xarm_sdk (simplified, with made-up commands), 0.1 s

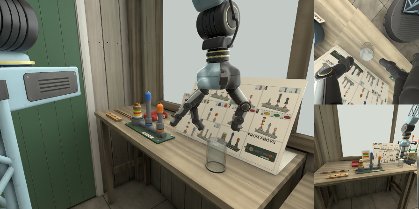R 280 -496 144, 0 -6 -100, -4 100 -6, 74, tips 0 -50 176, 30 124 157, 0 48 178, -30 124 157. Camera -216 -461 312, 93 28 -23, 28 -96 -1
arm.set_servo_cartesian([280.2, -496.1, 144.3, -176.7, 0.1, -177.7])
arm.set_gripper_position(414)
arm.move_thumb(0.0, -49.9, 176.1)
arm.move_index(30.3, 124.0, 157.2)
arm.move_middle(0.0, 47.6, 178.1)
arm.move_ring(-30.3, 124.4, 157.0)

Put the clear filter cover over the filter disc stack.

arm.set_servo_cartesian([279.5, -496.8, 132.1, -176.3, 0.2, -177.2])
arm.move_thumb(0.0, -50.4, 176.1)
arm.move_index(30.3, 124.1, 157.0)
arm.move_middle(0.0, 47.5, 178.1)
arm.move_ring(-30.3, 123.9, 157.8)
